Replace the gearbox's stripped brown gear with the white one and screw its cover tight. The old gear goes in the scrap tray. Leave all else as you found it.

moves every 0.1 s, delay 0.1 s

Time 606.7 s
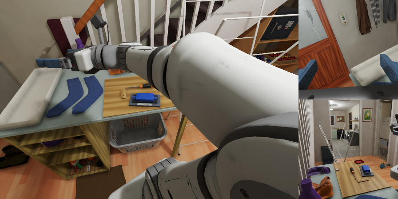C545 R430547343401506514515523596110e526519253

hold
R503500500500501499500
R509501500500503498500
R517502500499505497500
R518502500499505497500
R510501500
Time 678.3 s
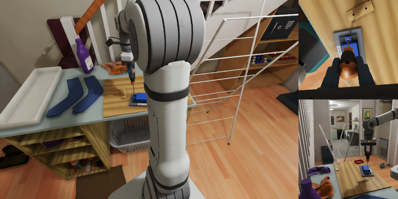C545 R478595390500600500534500594027e506519303

R500500499501554500500
R500500499501551500500
R500503500500533500500
R500507500500509500500
R500506500500480500500
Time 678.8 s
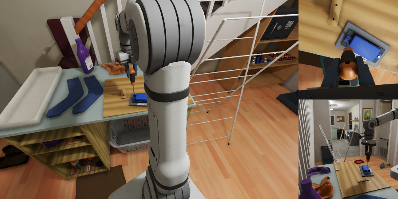C545 R478596390500600500585500553027e507519303

R501504500500458500500
R501504502499447500500
R501504501499445500500
R499504501499445499500
R498504501499445499500
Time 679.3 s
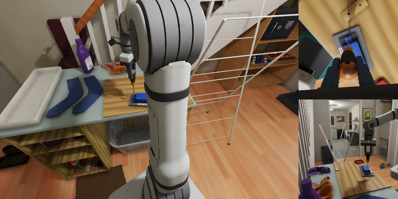C545 R478596390500600501515499599027e507519303

R500504503498444500500
R501504502498444501500
R501504501499445501500
R499504501499445500500
R499504501499445500500
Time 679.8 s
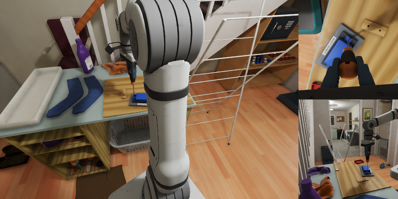C545 R478596391500600501425500567027e506519304

R499504501499445500500
R499504500499444500500
R499504500499444500500
R499504500499445500500
R499504500499445500500
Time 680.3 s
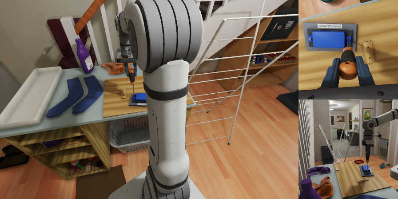C545 R478596391500600500403500475027e506519304

R499504500499444500500
R500504500499444500500
R500504500499445500500
R499504498500445499500
R499504498500445499500
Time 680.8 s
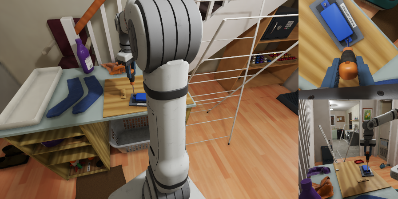C545 R477596390500600500468500405027e506519304

R500504500499444500500
R501504499499444500500
R501504500499448500500
R501504499500467500500
hold
